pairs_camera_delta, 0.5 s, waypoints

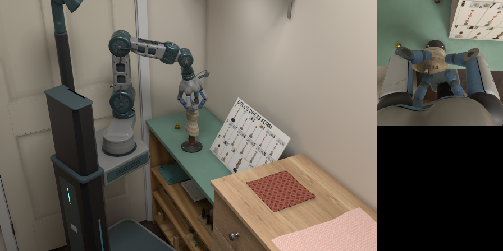R 27 -94 2249, 17 80 58, -27 60 -75, 45, tips 0 -37 158, 27 0 155, 0 27 155, -37 0 157. Base. Camera 1300, 0 -86 -50

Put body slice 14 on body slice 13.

position x=+0 y=+3 z=+2 rotation rx=+0.0 ry=-0.5 rz=-0.3 grip=+1 thumb thumb_x=+0 thumb_y=-1 thumb_z=+0 index index_x=+1 index_y=+0 index_z=+0 middle middle_x=+0 middle_y=+1 middle_z=+0 ring ring_x=-1 ring_y=+0 ring_z=+0 | base forward=+0 left=+0 turn_left=+0.0
